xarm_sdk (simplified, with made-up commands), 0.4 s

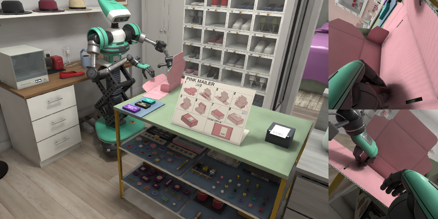R 484 -47 919, 37 11 -92, 88 26 39, 55, tips 15 12 124, 21 82 125, 4 82 125, -12 82 121, -28 84 110. L 632 86 866, 43 1 -90, -47 86 -21, 0, tips 10 -40 122, 17 -52 124, 4 -52 125, -13 -52 122, -29 -53 110. Base. Camera 1798 -1555 1594, -55 71 -44, 79 62 3
right.set_servo_cartesian([484.4, -46.7, 918.6, 157.0, 0.2, 106.6])
right.set_gripper_position(483)
right.move_thumb(14.7, 12.1, 124.1)
right.move_index(21.1, 81.6, 125.4)
right.move_middle(4.0, 81.7, 125.2)
right.move_ring(-12.2, 82.3, 121.4)
right.move_little(-27.5, 84.3, 109.5)
left.set_servo_cartesian([632.2, 85.5, 865.6, -166.6, 22.1, -146.3])
left.set_gripper_position(0)
left.move_thumb(10.1, -40.3, 122.0)
left.move_index(16.7, -52.5, 124.1)
left.move_middle(4.1, -51.9, 125.0)
left.move_ring(-12.6, -51.7, 121.9)
left.move_little(-28.9, -53.3, 110.0)
base.move(0.0, 0.0, 0.0)

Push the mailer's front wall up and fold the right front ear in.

right.set_servo_cartesian([510.1, -14.9, 888.0, 156.2, 0.0, 106.3])
right.set_gripper_position(481)
right.move_index(20.8, 81.7, 125.5)
right.move_middle(4.0, 81.5, 125.2)
right.move_ring(-12.2, 82.4, 121.4)
right.move_little(-27.4, 84.4, 109.5)
left.set_servo_cartesian([629.8, 86.4, 850.7, -167.2, 21.1, -146.3])
left.move_thumb(18.9, -70.3, 106.8)
left.move_index(19.7, -36.5, 117.0)
left.move_middle(4.7, -43.5, 120.6)
left.move_ring(-11.5, -46.0, 119.7)
left.move_little(-27.2, -50.3, 109.4)
base.move(0.0, 0.1, 0.0)
